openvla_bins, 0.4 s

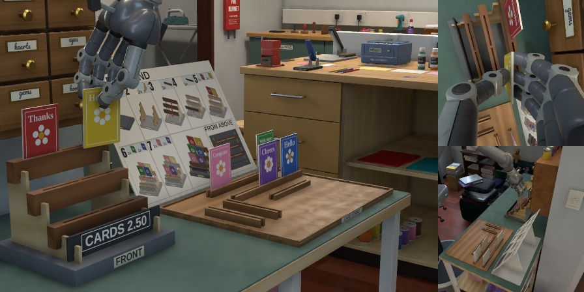R -201 -93 1222, -42 90 14, -59 -39 70, 0, tips 0 -13 176, 30 9 178, 0 10 177, -30 9 178. Base. Camera 448, 0 -98 -22

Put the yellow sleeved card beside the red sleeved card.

99 126 130 125 89 118 0 128 128 128 128 128 128 128 128 128 128 128 128 128 128 128
